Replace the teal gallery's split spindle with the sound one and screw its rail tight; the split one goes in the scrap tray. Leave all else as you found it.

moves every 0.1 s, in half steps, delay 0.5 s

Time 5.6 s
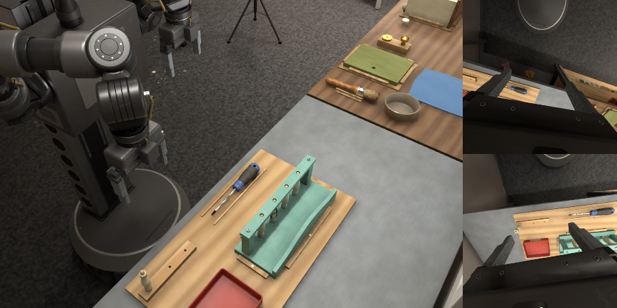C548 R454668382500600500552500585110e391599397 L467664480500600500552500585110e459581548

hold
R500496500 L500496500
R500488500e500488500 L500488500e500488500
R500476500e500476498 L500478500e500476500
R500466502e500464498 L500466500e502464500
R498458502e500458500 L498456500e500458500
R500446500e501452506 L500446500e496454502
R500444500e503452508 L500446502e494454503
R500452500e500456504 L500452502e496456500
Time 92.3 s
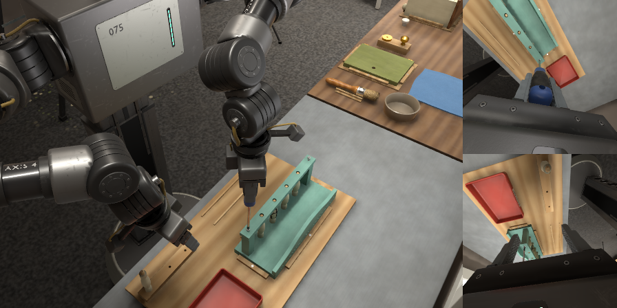C548 R471685360519595524421500561085e401605326 L508667373499600500524500403032e524584433

L502504502500388500500e502502500
L502504500502388500500e500504498
L502504500502396500500
L498504502500434498500
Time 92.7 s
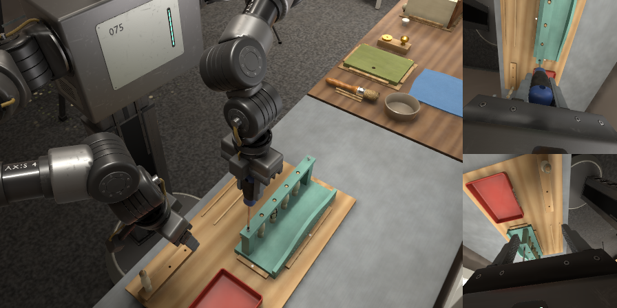C548 R471685360519595524421500561085e401605326 L508667373499600500586500450032e524584433

L500504502500474498500
hold
hold
L500496500
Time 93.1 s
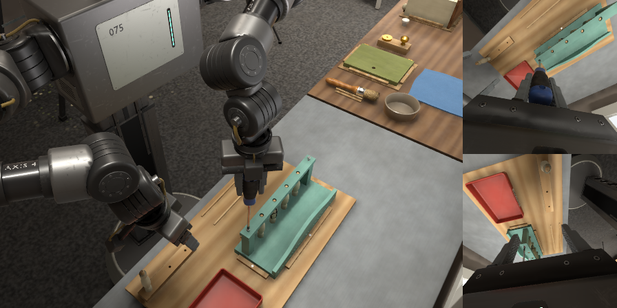C548 R471685360519595524421500561085e401605326 L508667374499600500598501518032e524584433

L502490502500508500500
L504490500500544500500
L500494500500584498500e485474506
L498498498500604498500
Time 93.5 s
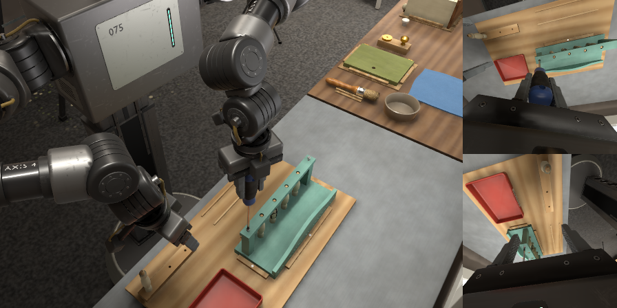C548 R471685360519595524421500561085e401605326 L508667374500600500589501546032e525586433

L500498498500610500500
L500498498500610500500e485474508
L502498500498610500500
L502500502498608500500
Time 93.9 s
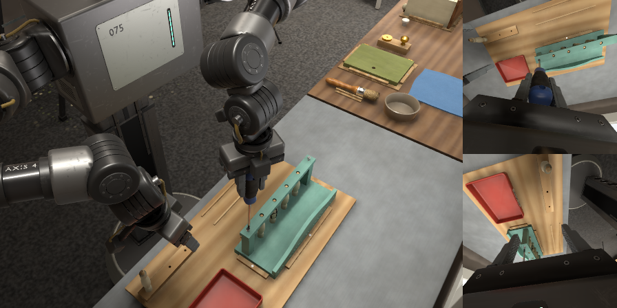C548 R471685360519595525421500561085e401605326 L509666374499600500594501534032e524584433

L500500500500610500500
L496498498500610498500e484488500
L496498498500610498500
L500498500498608500500e500498500
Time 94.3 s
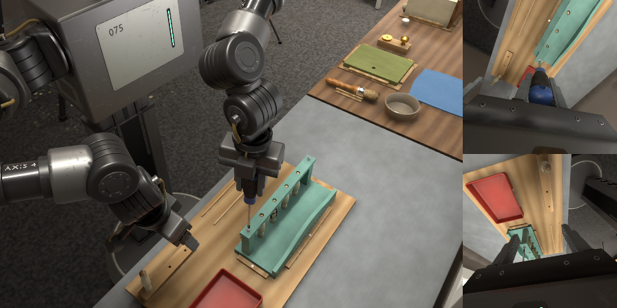C548 R471685360519595524421500561085e401605326 L508665373500600500586500449032e520577435

L500500502498608500500e504502500
L500500500500608500500e502502500
L500498500500610500500e498500498
L498498500500610500500e500500500
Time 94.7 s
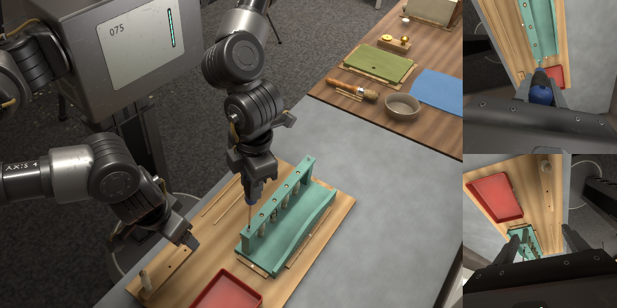C548 R471685360519595524421500561085e401605326 L508665373500600500523500403032e517574435

L495500505498610498500e502498502
L496500502498610498500e502500500
L500498502500610500500e500500500
L502498502500610500500e498498500
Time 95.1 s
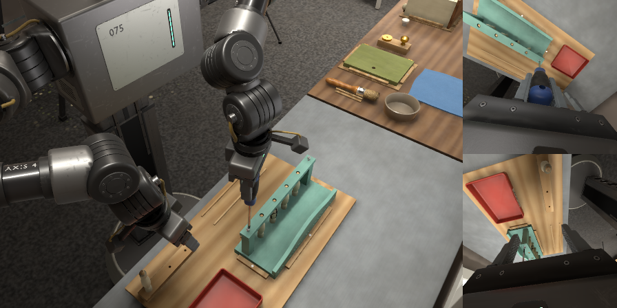C548 R471685360519595524421500561085e400605326 L508665373500600500455500411032e517575435

L500500502500610500500e500498500
L500500500500610500500e500500500
L500498500500610500500e500500500
L500498502500610500500e500498502
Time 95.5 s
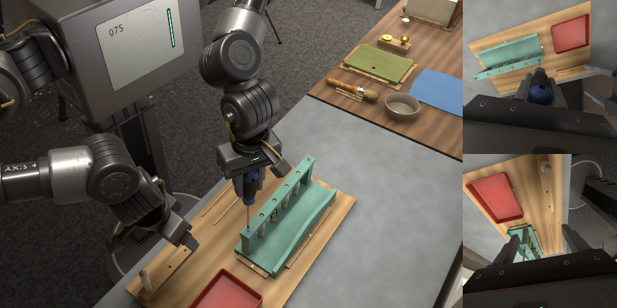C548 R471685360519595524421500561085e401605326 L507665373500600500405500470032e517574435

L500498502500602500500e502498502
L500500502500566500500
hold
L500500500500504500500
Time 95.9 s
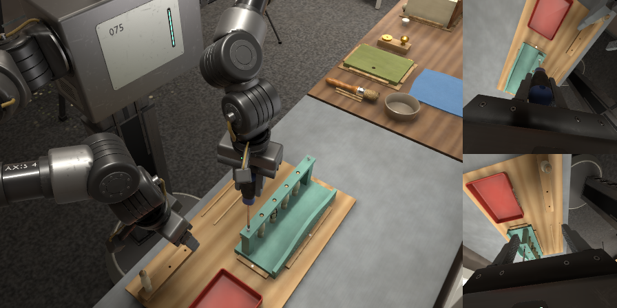C548 R471685360519595524421500561085e401605326 L508665373500600500417500556032e517574435

hold
hold
L500500502
L498502502
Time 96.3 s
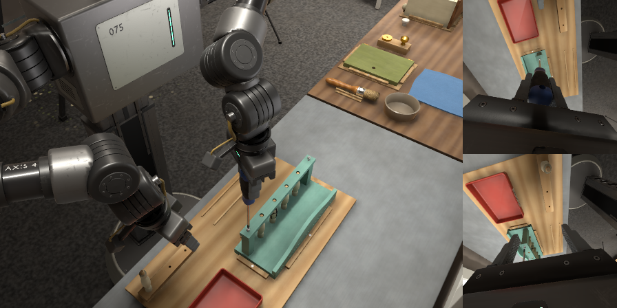C548 R471685360519595524421500561085e401605326 L508665374500600500461500592032e517574435

L498508502
L498514500500494500500
L500510500500456500500
L500506500500416500500
L500506500500392500500
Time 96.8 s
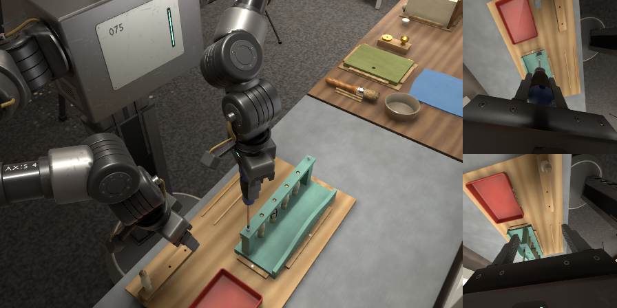C548 R471685360519595524421500561085e401605326 L508665374500600500463500593032e517574435

L502506500500390502500
L502506500500390502500
L502506500500388502500
L500506498502390500500
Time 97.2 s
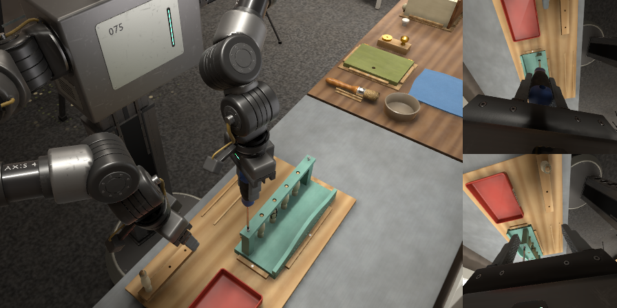C548 R471685360519595524421500561085e401605326 L507667374500600500437500578032e519577434

L500506498502390500500e501518494
L500506500500388500500e500502500
L504506500500388502500e502498502
L504506500500388502500
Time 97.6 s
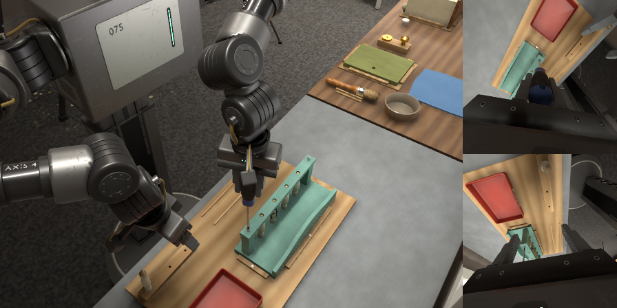C548 R471685360519595524421500561085e401605326 L508667374500600499400500509032e523582433

L500506500500390500500e502506498
L502506502500390500500e498498498
L500506502500388500500e500498500
L504506502500388502500e502502498
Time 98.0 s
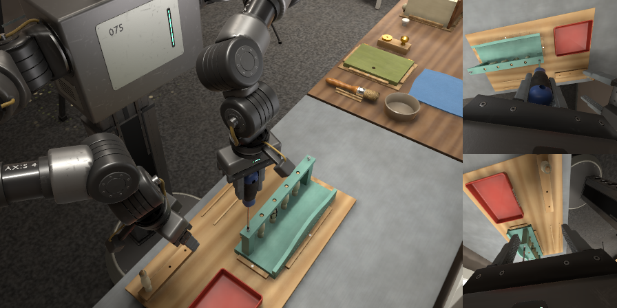C548 R471685360519595524421500561085e401605326 L508667373500600500418500442032e523583433

L504506500502390502500e500504498
L504506500502388502500e500504498
L502506500502388500500e500504498
L500506504500388500500e504504500
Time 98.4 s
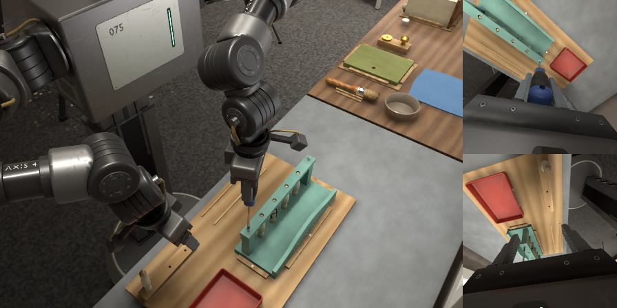C548 R471685360519595524421500561085e401605326 L508666373500600499495499400032e523583433

L500506504500390500500e504504500
L500506504500388500500e500500498
L500506500502390500500e496500498
L500506500502390500500
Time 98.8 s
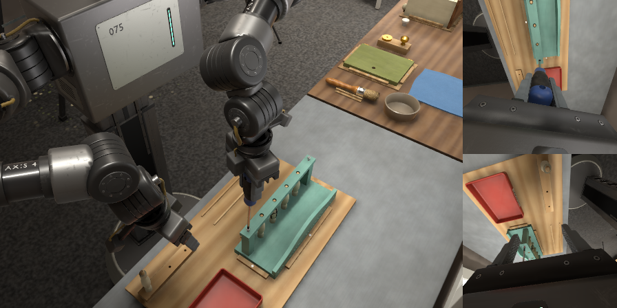C548 R471685360519595524421500561085e401605326 L508666373499600500568501427032e523583433

L500506500502396500500e505518495
L500506502500434500500
L500506502500472500500
hold
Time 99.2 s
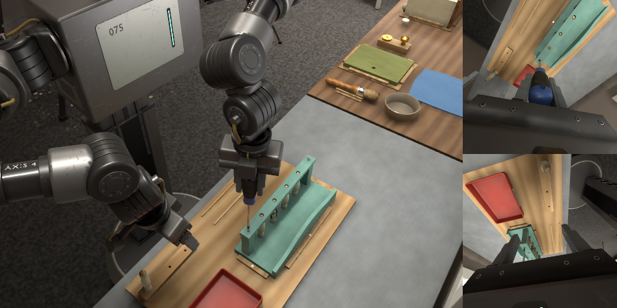C548 R471685360519595524421500561085e401605326 L508666374500600499600500498032e524583433

hold
L502496500
L502488502500508500500e492482503
L502488500500544500500e489474505
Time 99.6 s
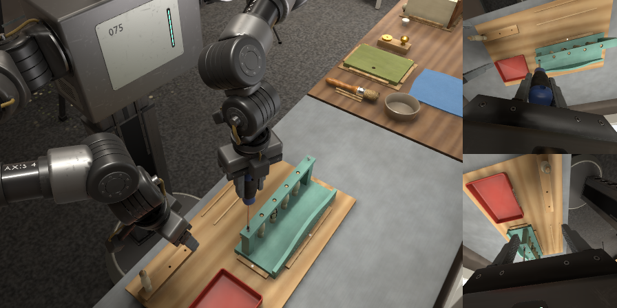C548 R471685360519595524421500561085e401605326 L508666374500600500589500545032e525585433

L500494500500584500500e485474506
L500498500500606500500
L500498498500610500500
R500500500 L502498496500610500500
L502500500498608500500e485474506
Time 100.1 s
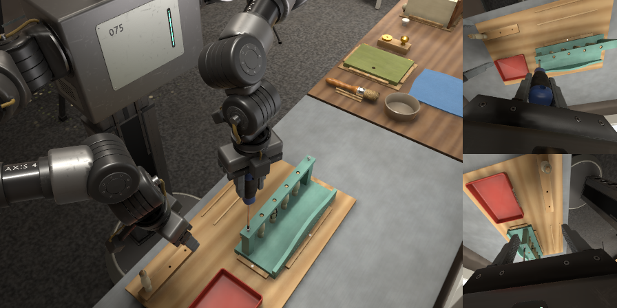C548 R471685360519595525421500561085e401605326 L508665374500600500590500544032e524584433

L498500502498608498500
L498498502498608498500
L500498498500610500500e492496499
L500498498500610500500e500502498
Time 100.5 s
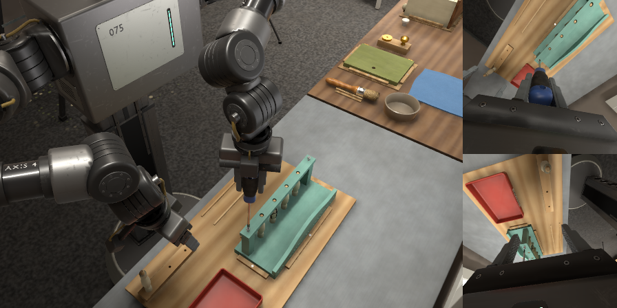C548 R471685360519595524421500561085e401605326 L508665374500600500597500476032e521579434

L498502498500610500500e500502498
L498500500500608498500e496498500
L500498500500608500500e498500500
L498498500500610500500e500500500
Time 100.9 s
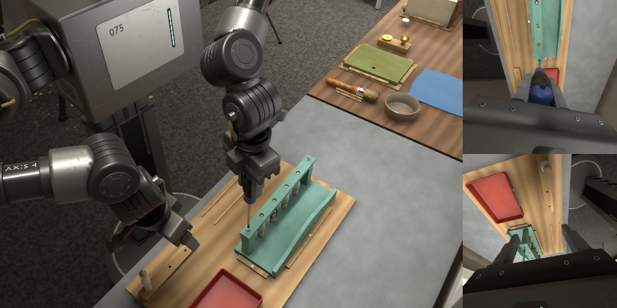C548 R471685360519595524421500561085e401605326 L508665374500600500543500410032e517574435

L500498502498608500500e502500500
L500500502498612500500e502500500
L500500500500610500500e500498502
L498500500500610500500e498498500
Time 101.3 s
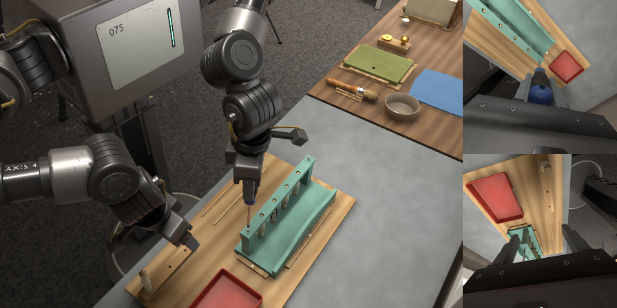C548 R471685360519595525421500561085e401605326 L508665373500600500464500407032e517574435

L497498504498608498500e500496502
L497498504498608498500e502498502
L500498502500610500500e500498502
L500500504500612500500e500500498
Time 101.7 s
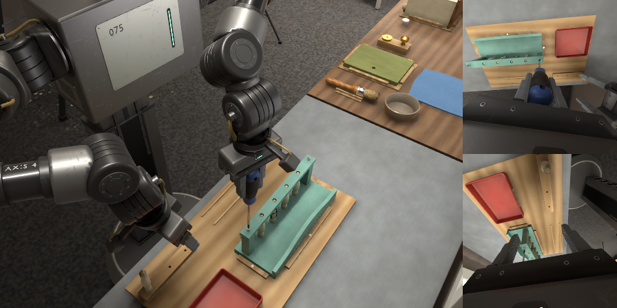C548 R471685360519595524421500561085e401605326 L508665373500600500412500452032e517574435

L500500502500610500500e500500500
L502500502500602500500e502502500
L502500502500564500500
L500498500500526500500
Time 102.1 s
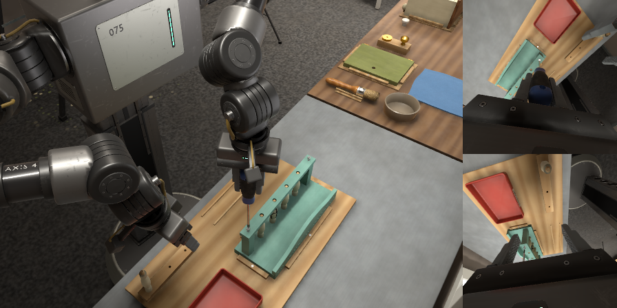C548 R471685360519595524421500561085e401605326 L507665374500600499408500539032e517574436

hold
hold
L500502500
L498504500
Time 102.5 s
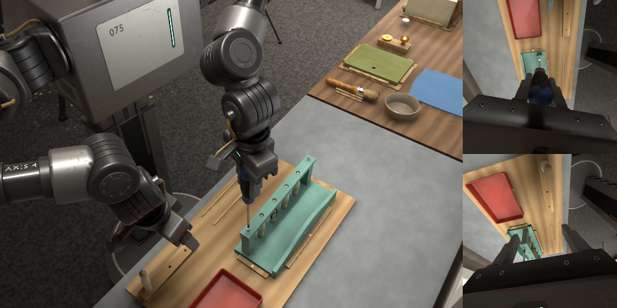C548 R471685360519595524421500561085e401605326 L508665374500600500459500591032e517573436

L498510500
L498514500500492500500
L500510500500456500500
L500506500500416500500
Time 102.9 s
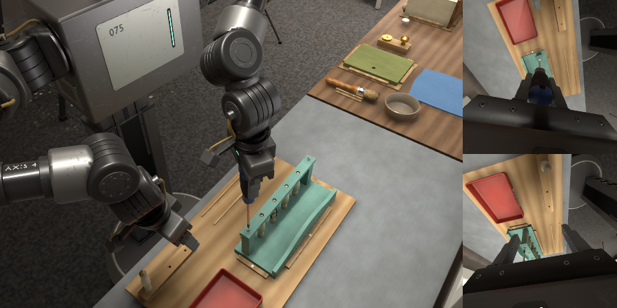C548 R471685360519595524421500561085e400605326 L508665374500600500463500593032e517573436

L502506500500394502500
L502506500500390502500
L502506500500388502500
L502506498502390502500
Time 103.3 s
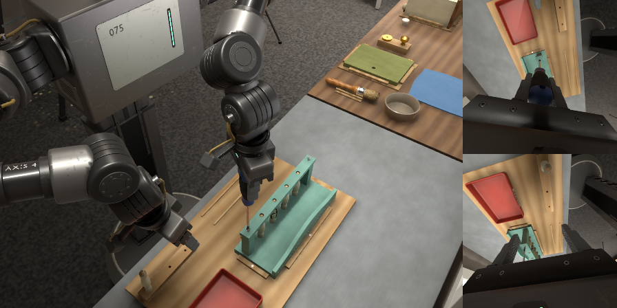C548 R471685360519595524421500561085e400605326 L507666374500600500461500592032e517574435

L502506498502388502500
L500506500500388500500e507516495
L500506500500388500500e504504500
L504506500500388502500e502502500
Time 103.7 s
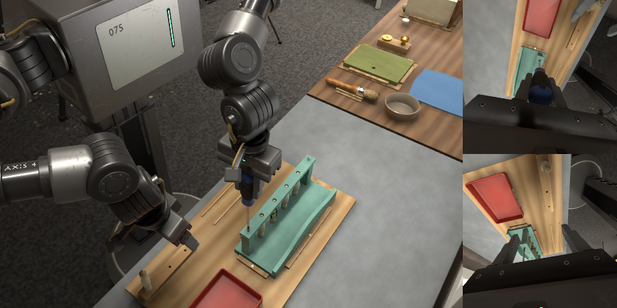C548 R471685360519595524421500561085e400605326 L507666373500600499408500538032e521580434

L504506500500390502500e502506498
L504506500500390502500e504504500
L502506498502388500500e498500500
L502506500502388500500e502506500
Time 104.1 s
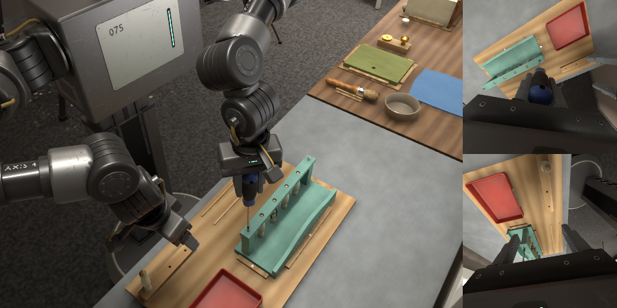C548 R471685360519595524421500561085e401605326 L508666373500600500408500460031e523583433

L502506502500390500500e504506500
L502506502500388500500e504500502
L500506502500390500500e502498502
L500506502500390500500e504504500
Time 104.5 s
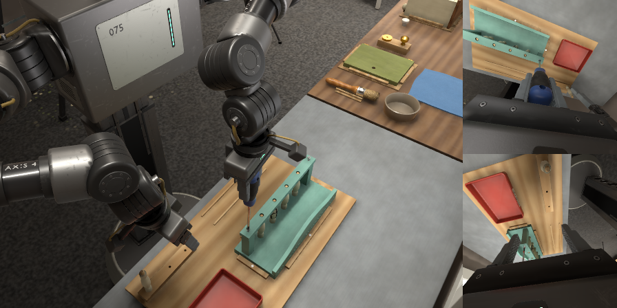C548 R471685360519595524421500561085e401605326 L508666373500600499456499410031e523583433

L502504504500388502500e504504500
L502504504500388502500e502500500
L502504500502390502500e500500500
L500504500502388500500e498502498
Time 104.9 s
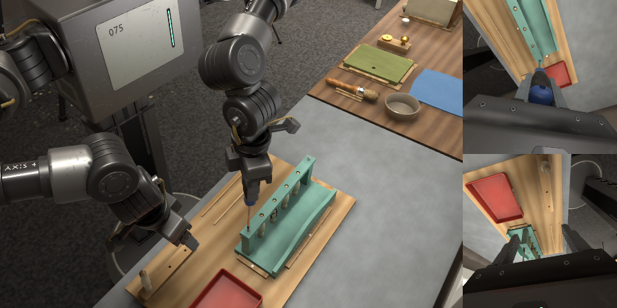C548 R471685360519595524421500561085e401605326 L508666373500600500543500410031e523583433

L500504500502388500500
L500504504500398500500e508512497
L500504502500434500500
L500504502500474500500
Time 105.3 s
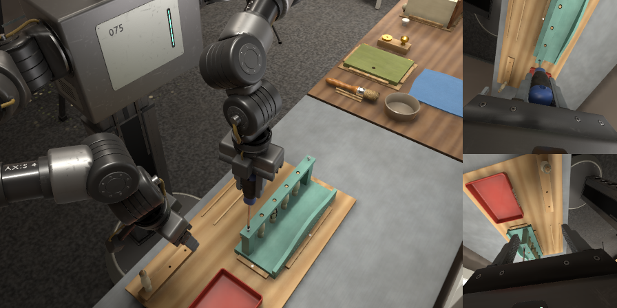C548 R471685360519595524421500561085e401605326 L508666374500600499595500468031e524583433

hold
hold
L500496502
L502484502502500500500
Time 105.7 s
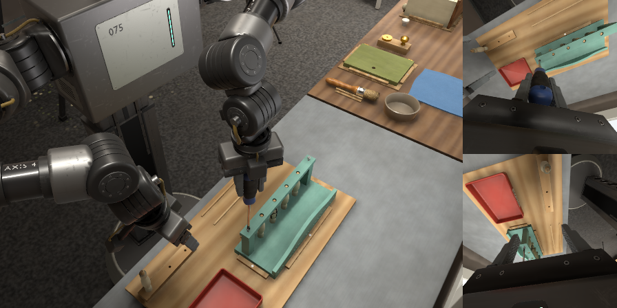C548 R471685360519595524421500561085e401605326 L508666374500600499591501541031e525585433

L509466511
R502500502498500500466 L517458524502500498500e507460523
R511500509496500502500 L538468552e542460545
R524502517497500504500 L560486578e578474565
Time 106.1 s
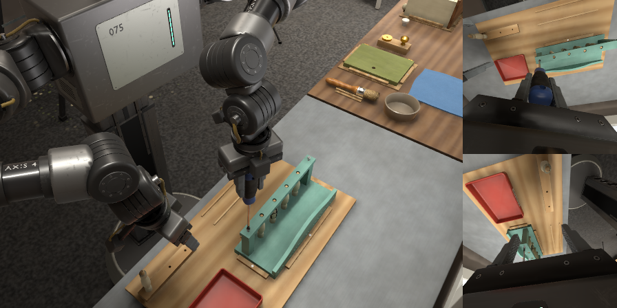C548 R471685360519595524421500561085e401605326 L508666374500600499589501546031e525585433

R547506527495500507500 L575494590e588474580
R569510536491500507500 L578496593e574468584
R577512541487500508500 L576496594e571474586
R575512541487500510500 L569496592e569486586
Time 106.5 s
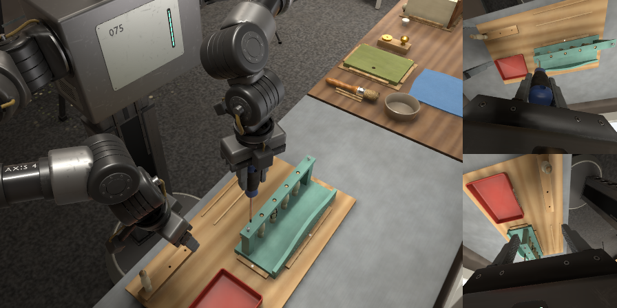C548 R471685360519595524421500561085e402605326 L511660377501600500589499546031e528578438

R575512541489500509500 L569494590e563492589
R575512541489502507500 L569496590e557496590
R575510541487502508500 L571496590e551498591
R578510543487500510500 L571496590e546498595
